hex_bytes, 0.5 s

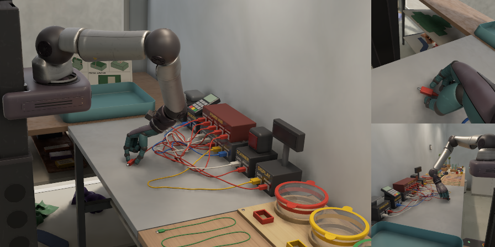R -152 782 1678, -19 94 -28, -84 0 55, 11, tips 15 28 124, 15 65 126, 6 44 74, -10 40 66, -21 39 60. Base. Camera 799, 1 36 93, 100 -4 0

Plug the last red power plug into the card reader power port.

800800800800800800FF680283A80180E7A0802800800800800800800800800800800800800
